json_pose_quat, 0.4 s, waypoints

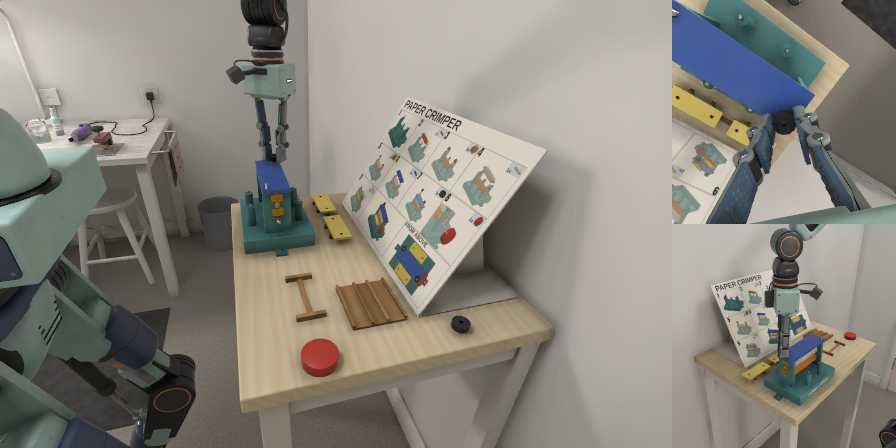R 407 288 154, 0 0 -100, -75 66 0, 25. Base. Camera 329 -490 399, 25 84 -49, 96 -27 2
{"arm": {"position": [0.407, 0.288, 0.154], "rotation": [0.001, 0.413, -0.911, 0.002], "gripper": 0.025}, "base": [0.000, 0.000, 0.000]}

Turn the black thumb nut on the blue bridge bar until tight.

{"arm": {"position": [0.406, 0.289, 0.154], "rotation": [0.001, 0.289, -0.957, 0.002], "gripper": 0.015}}
